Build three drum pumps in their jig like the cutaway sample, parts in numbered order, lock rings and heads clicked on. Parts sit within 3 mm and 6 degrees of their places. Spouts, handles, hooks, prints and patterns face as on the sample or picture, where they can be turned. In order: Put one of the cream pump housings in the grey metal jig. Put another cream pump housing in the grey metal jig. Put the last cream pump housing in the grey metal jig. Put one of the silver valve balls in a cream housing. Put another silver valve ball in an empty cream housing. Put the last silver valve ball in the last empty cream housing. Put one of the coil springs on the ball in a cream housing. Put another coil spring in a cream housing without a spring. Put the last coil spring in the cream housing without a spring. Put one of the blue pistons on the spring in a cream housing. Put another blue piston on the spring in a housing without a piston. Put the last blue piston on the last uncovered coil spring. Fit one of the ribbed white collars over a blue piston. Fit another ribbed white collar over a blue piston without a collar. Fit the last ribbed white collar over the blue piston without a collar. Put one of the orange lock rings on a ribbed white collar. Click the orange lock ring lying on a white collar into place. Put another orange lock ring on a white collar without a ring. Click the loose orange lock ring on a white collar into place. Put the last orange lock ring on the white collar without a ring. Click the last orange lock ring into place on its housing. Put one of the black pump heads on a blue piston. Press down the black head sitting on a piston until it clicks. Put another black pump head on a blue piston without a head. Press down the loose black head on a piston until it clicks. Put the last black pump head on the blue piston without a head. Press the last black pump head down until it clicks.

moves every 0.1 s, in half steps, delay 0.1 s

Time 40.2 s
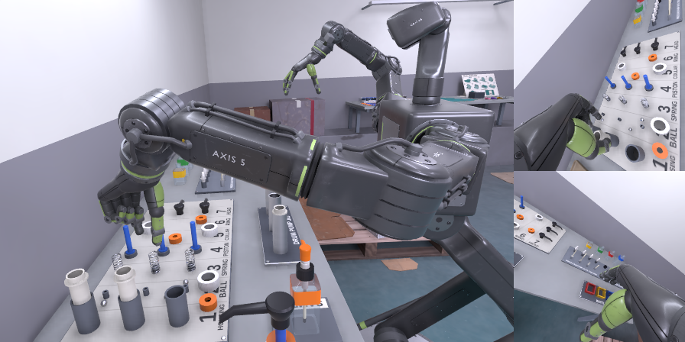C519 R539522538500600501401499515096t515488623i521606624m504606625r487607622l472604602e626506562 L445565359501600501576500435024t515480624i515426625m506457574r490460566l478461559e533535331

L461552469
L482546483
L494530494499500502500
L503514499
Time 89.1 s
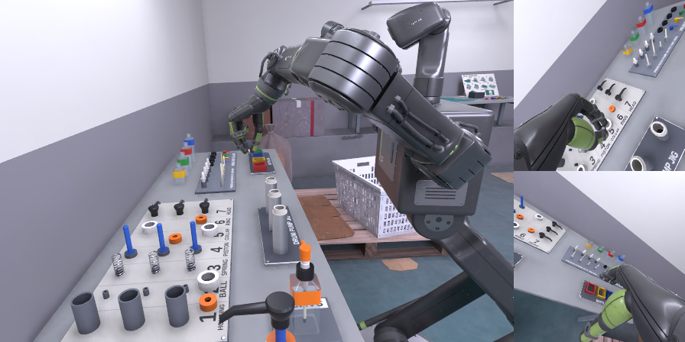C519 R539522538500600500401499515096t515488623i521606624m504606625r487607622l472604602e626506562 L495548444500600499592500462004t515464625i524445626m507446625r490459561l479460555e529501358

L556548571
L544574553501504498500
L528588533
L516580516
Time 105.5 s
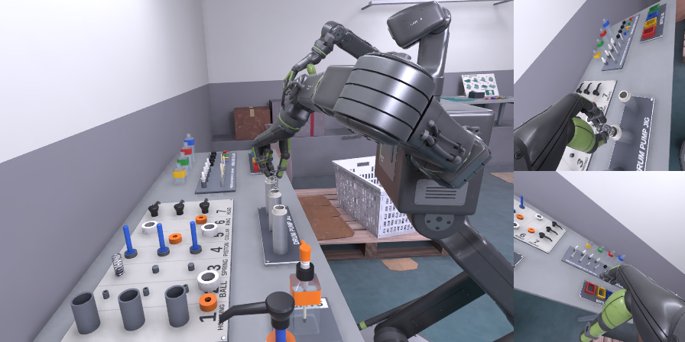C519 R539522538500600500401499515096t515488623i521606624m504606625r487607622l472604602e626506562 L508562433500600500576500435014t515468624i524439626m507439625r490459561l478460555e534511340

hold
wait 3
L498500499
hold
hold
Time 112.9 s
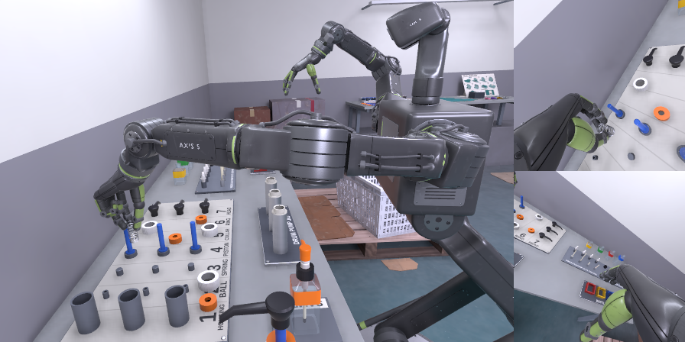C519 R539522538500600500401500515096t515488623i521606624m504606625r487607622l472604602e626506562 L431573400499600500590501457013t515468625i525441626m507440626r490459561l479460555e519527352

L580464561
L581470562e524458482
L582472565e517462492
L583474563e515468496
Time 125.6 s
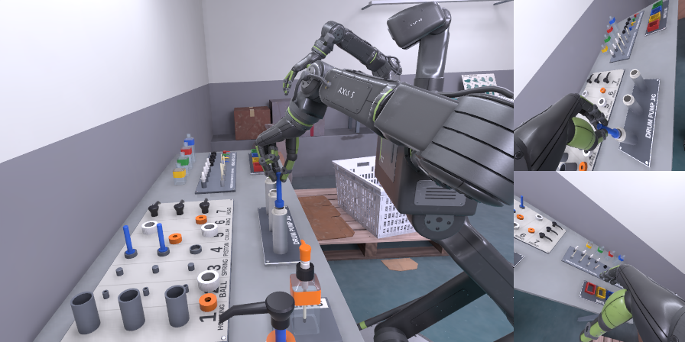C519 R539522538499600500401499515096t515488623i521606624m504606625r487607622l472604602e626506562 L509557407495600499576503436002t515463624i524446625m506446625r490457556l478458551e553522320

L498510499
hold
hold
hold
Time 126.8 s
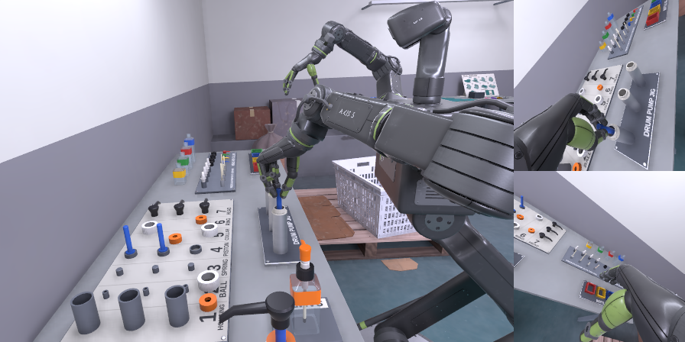C519 R540522538499600500401499515096t515488623i521606624m504606625r487607622l472604602e626506562 L508566407494600499576504436002t515462624i524446625m506446625r490457556l478458551e553525319

Lt500491497i499504498m500504498
L498502499t500501500i500501500m500501500
Lt500502500i500498500m500498500
Lt500504500i500496500m500496500
Lt500509500i501490500m500489500r500501502l500501501
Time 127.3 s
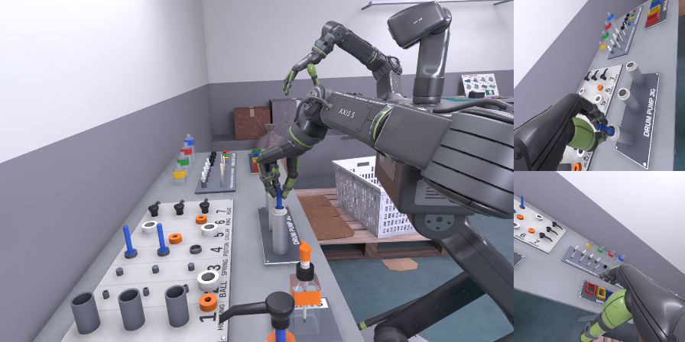C519 R540522538499600500401499515096t515488623i521606624m504606625r487607622l472604602e626506562 L508566407494600499576504436007t515465624i524444625m506444625r490457556l478458551e552525319

L501496498t500509500i500489500m500487500r500503503l501502504
L501470498t500505500m500492500r500501505l500501503
L496446499i499497500m500498500r500501503l501502505
L476438500r500500502l500500503
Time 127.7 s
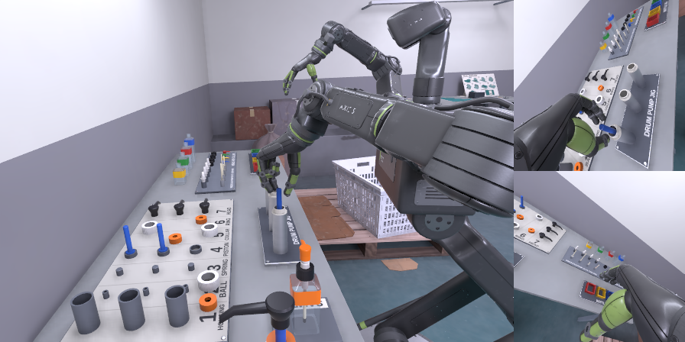C519 R539522538499600500401499515096t515488623i521606624m504606625r487607622l472604602e626506562 L508560407494600499576504436025t515473624i524433625m506433625r490459560l478460555e553523319

L454444500r500499504l500500503
L425460500499500497500r500499504l500500502
L402480502e463476533
L393496501501500498500r500500502l501500501e459482535
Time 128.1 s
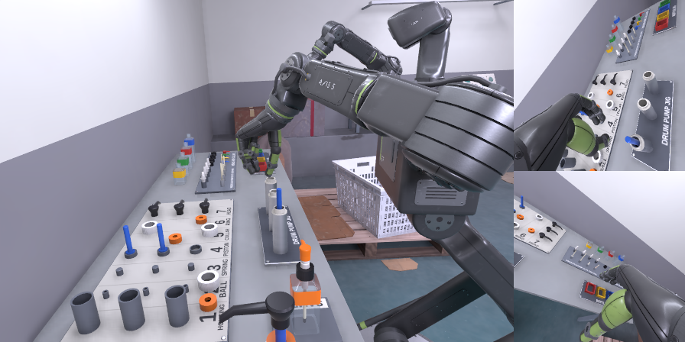C519 R540522538499600501401499515096t515488623i521606624m504606625r487607622l472604602e626506562 L493551408496600499576502436024t515472624i524434625m506434625r490458564l478460558e546518325

L393504501501500498500r500501501l501500501e456492538
L393514501e452498540
L396522500500500500500r500501501e451506541
L396528500500500500500l500501501e450508546
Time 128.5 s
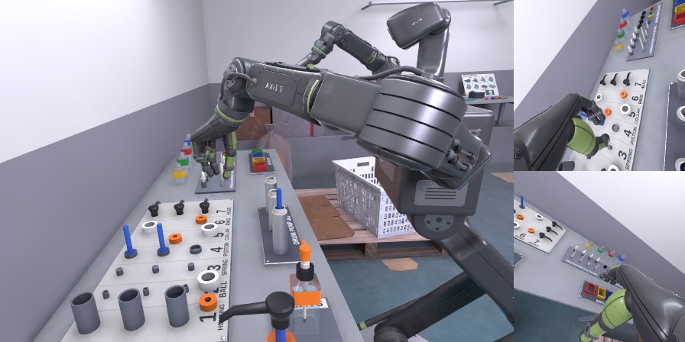C519 R539522538499600501401499515096t515488623i521606624m504606625r487607622l472604602e626506562 L470554408498600499576501435024t515472624i524434625m506434625r490459565l479460559e536517334

L399536500501500498500e450514549
L405544499e450522549
L409552499e448530552
L418562500500500500500e454536551
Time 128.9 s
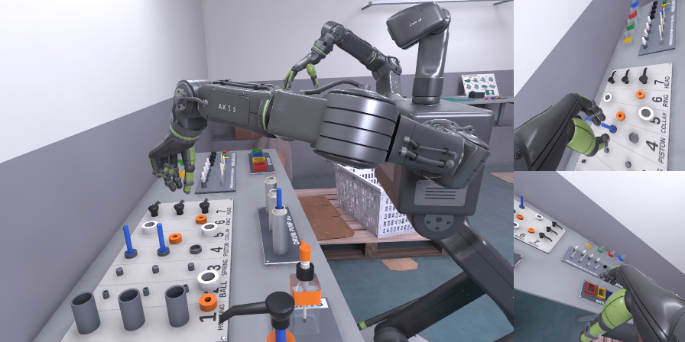C519 R539522538500600500401499515096t515488623i521606624m504606625r487607622l472604602e626506562 L448563409500600500576500435024t515472624i524434625m506434625r490460566l478461560e525521345

L429574498e460542545
L455580499e475542527
L479578498e486538510
L494558498e493526503
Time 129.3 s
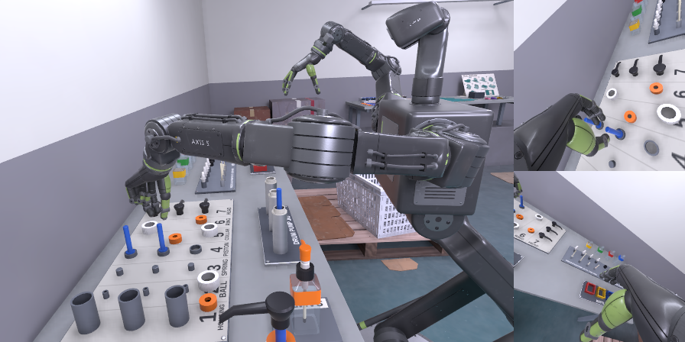C519 R539522538500600500401500515096t515488623i521606624m504606625r487607622l472604602e626506562 L437580409500600499576499435024t515472624i524434625m506434625r490460566l478461560e519530352

L499534497
L503516499
L503504499
hold
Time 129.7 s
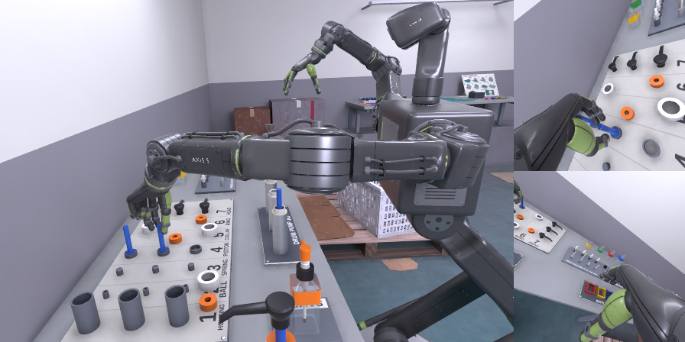C519 R539522538500600500401499515096t515488623i521606624m504606625r487607622l472604602e626506562 L437585409499600500576500435024t515472624i524434625m506434625r490460566l478461560e518532352

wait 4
L504496498
hold
hold
hold
Lt500496500i500504500m500505500
hold
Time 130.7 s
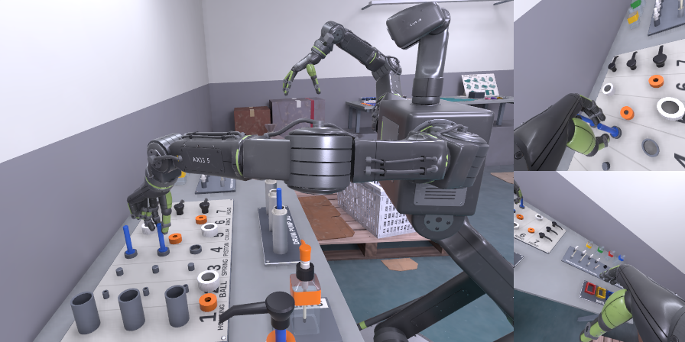C519 R539522538500600500401500515096t515488623i521606624m504606625r487607622l472604602e626506562 L437585409499600500576500435024t515472624i524434625m506434625r490460566l478461560e519532352

Lt500496500m500505500
Lt500497500i500504500m500505500
Lt500497500m500505500
Lt500497500i500504500m500505500
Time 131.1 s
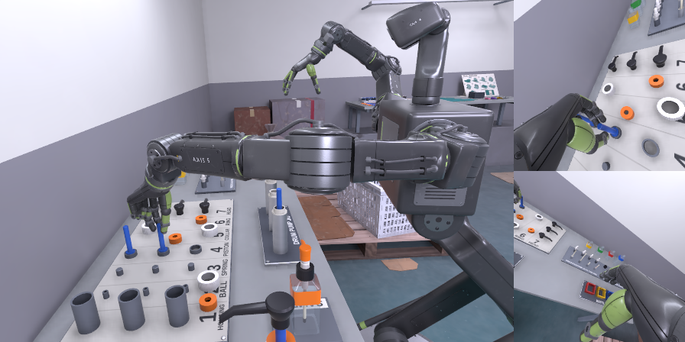C519 R539522538500600500401500515096t515488623i521606624m504606625r487607622l472604602e626506562 L437585409500600500576500435013t515468624i524439625m506441625r490460566l478461560e519532352

Lt500496500i500504500m500505500
Li500504500m500505500
Lt500496500i500504500m500505500
Lt500499500i499500500m500501499
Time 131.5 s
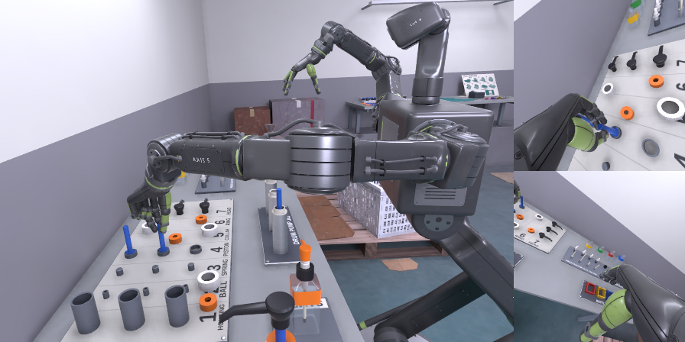C519 R539522538500600500401500515096t515488623i521606624m504606625r487607622l472604602e626506562 L437585409500600500576500435006t515465624i524443625m506446626r490460566l478461560e519532352

Lt501492498i499502499m500503498r500500499l500500499
Lt501485494i499506497m499506496r500500497l501500497
L501496498t502481493i499509497m499508496
L501482498t501483494m499508496r500500497l501499497
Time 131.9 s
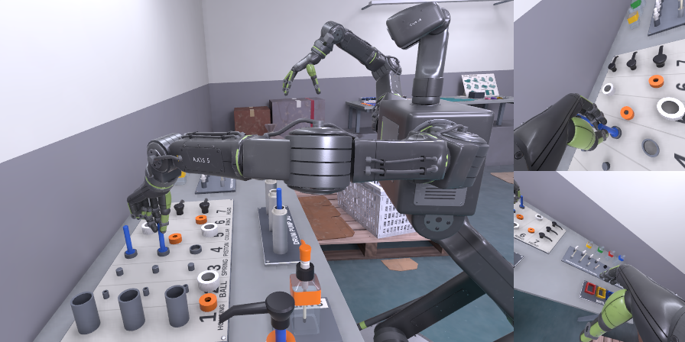C519 R539522538500600500401500515096t515488623i521606624m504606625r487607622l472604602e626506562 L437585409500600500576500435002t515462624i524443625m506448625r490460564l479461558e519532352

L506464502t501488495m500504498r500500497l501499497
L524456507t502492497m501500500
L546456514i497511496m501499501r500500497l500500498
L566454520r500500497l500500498
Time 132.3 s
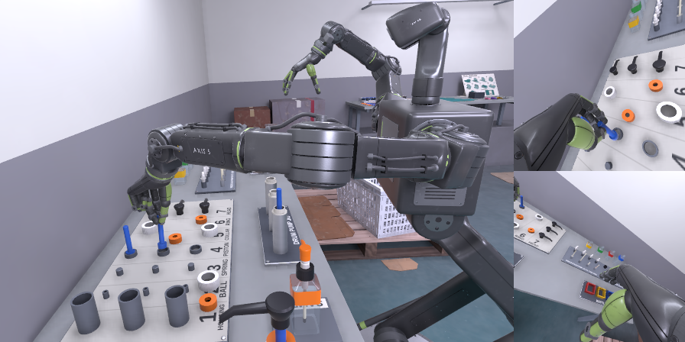C519 R539522538500600500401500515096t515488623i521606624m504606625r487607622l472604602e626506562 L441578410499600500576500435000t514460623i525442626m506451623r490460561l479460555e521528349

L581454526t502491497l500500498e532460466
L589456529501500498500t502489496i497512495r500499497l500499498e533460469
L589460529t503488496i496513495m500501500e529468474
L589462529t503487495i496514494l500499499e527474477
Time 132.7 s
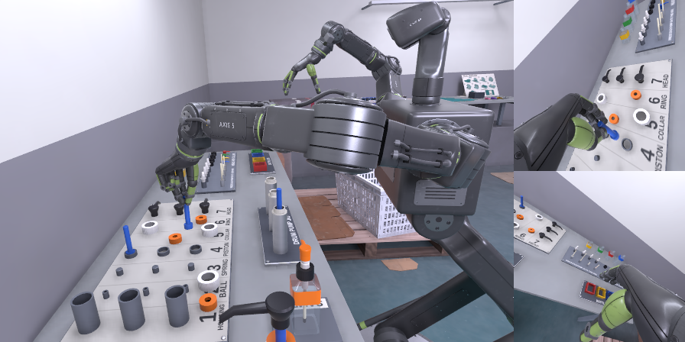C519 R539522538500600500401500515096t515488623i521606624m504606625r487607622l472604602e626506562 L458569416499600500576500435000t515460623i525442626m506451623r490459558l479460552e528520342

L591464530r499499499l500499499e527472482
L593464531i498512495m500499500e526470486
L593466531
L591468530i497514494r500498499
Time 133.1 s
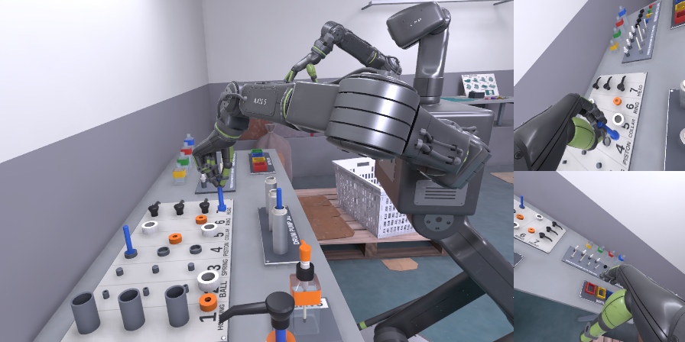C519 R539522538500600500401500515096t515488623i521606624m504606625r487607622l472604602e626506562 L478561423499600500576500435000t515460623i524442626m506452623r490458556l478459551e533514339

L591470530
L588472530
L588478530e514466507
L571490524e512472508
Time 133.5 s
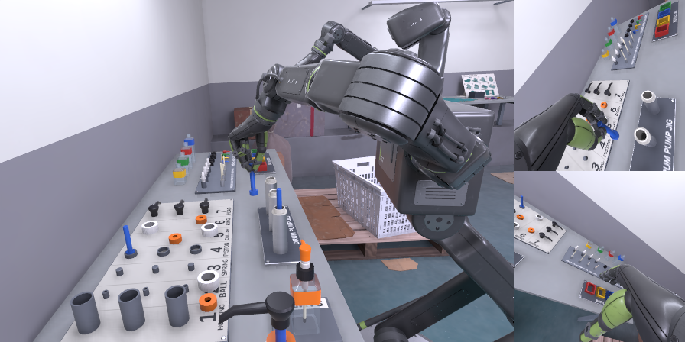C519 R539522538500600500401500515096t515488623i521606624m504606625r487607622l472604602e626506562 L498555429500600500576500435000t515459623i524442625m506451623r490457556l478458551e537508339

L549500516e506484506
L524502507t504490497i497513495m500498502
L507500500500500500500t503493498i497512496m500497503
Li497513495
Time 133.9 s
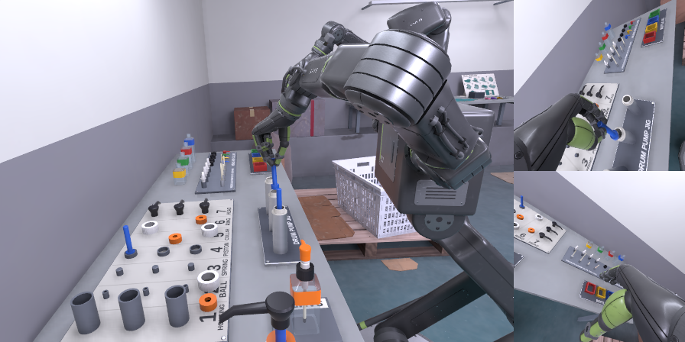C519 R539522538499600500401499515096t515488623i521606624m504606625r487607622l472604602e626506562 L508555432500600500576500435000t515460623i524442625m506451623r490457556l478458551e538506340

hold
Lm501497501
hold
L498500499
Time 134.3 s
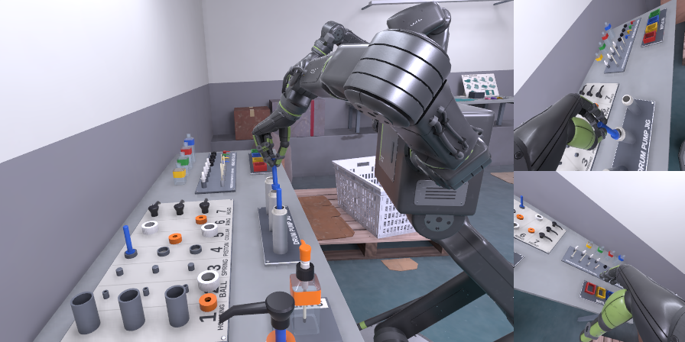C519 R539522538500600500401499515096t515488623i521606624m504606625r487607622l472604602e626506562 L508555432500600500576500435000t515460623i524442626m506451624r490457556l478458551e538506340

hold
hold
hold
L500502493514500504500
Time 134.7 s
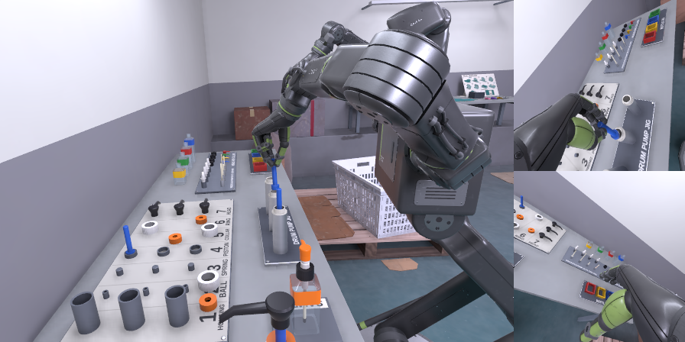C519 R539522538500600500401499515096t515488623i521606624m504606625r487607622l472604602e626506562 L507555432500600500576500435000t515460623i524442626m506451624r490457556l478458551e538506340

L501508488524500507500t504491497i497512495m500496502
L502512489518500502500
L501514496
L500508500
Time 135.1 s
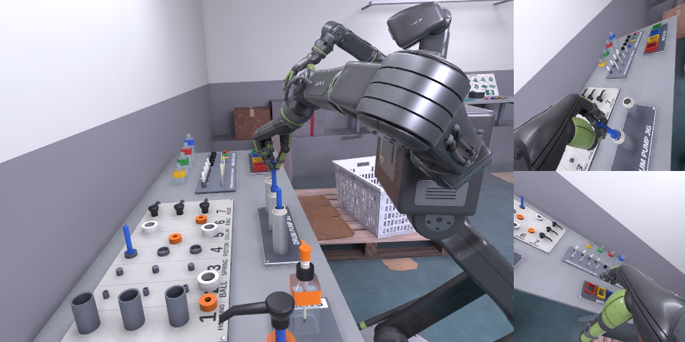C519 R539522538499600500401499515096t515488623i521606624m504606625r487607622l472604602e626506562 L507558431497599512576509436000t515460623i524442625m506451624r490457556l478458551e540511334

hold
Li497513495m501497502
Lt504492497i497512495
L499502497
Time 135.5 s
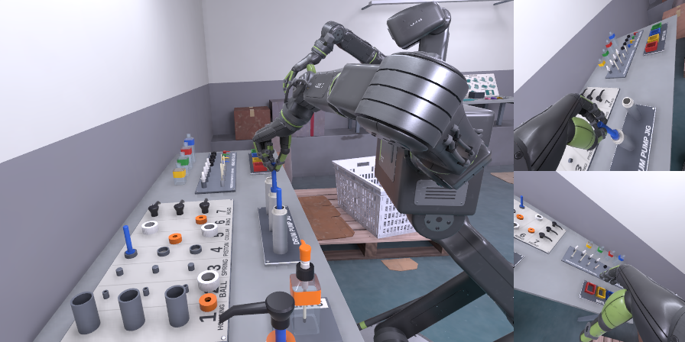C519 R539522538499600500401499515096t515488623i521606624m504606625r487607622l472604602e626506562 L507558432498599511576509436000t515460623i525442625m506451624r490457556l478458551e539512334

L501516498
L501532498t504491497i497513495
L499540497500500500500t504489496i497514494m500497501
L499540497t504487495i496515494m500498501
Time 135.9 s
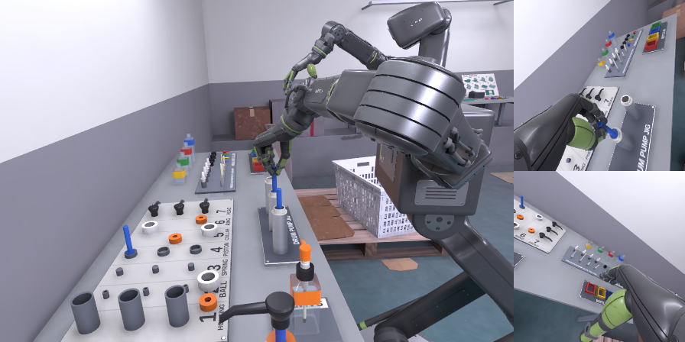C519 R540522538499600500401499515096t515488623i521606624m504606625r487607622l472604602e626506562 L507563432497599512576510436000t515460623i525443625m506451624r490457556l478458551e538514334

L501528498t504486495
Lt504487495
Li497514495
hold
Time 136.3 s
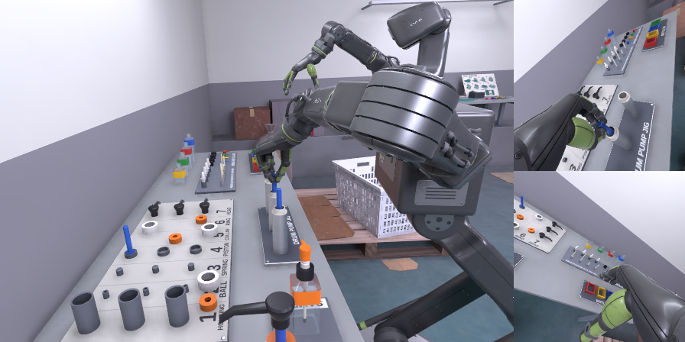C519 R539522538499600500401499515096t515488623i521606624m504606625r487607622l472604602e626506562 L508566432497599512576510436000t515460623i524442626m506451624r490457556l478458551e538515334

Lt503490497i498511496
Lt501497499i499504499m500499500
L498502499t500501500i499499500
Lt500503500i499497500m500497500
